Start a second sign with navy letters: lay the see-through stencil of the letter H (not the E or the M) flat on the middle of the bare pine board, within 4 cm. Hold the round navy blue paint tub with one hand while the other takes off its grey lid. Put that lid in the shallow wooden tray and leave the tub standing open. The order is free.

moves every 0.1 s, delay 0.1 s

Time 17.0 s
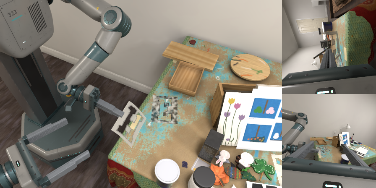C549 R456645337578507562562499422128e334673331 L486686385589521460480598509002e479620454

L506480502e496481496
L503490502e499492499
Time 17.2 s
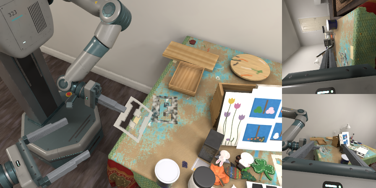C549 R456645337578507562562499422128e334673331 L488680386590519461483598507002e478613453

hold
hold
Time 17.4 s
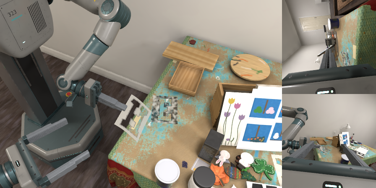C549 R456645337578507562562499422128e334673331 L489678386591518462483598507002e478611453

hold
hold
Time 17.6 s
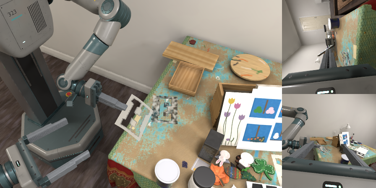C549 R456645337578507562562499422128e334673331 L489677386591518462484598507002e478611453

hold
hold
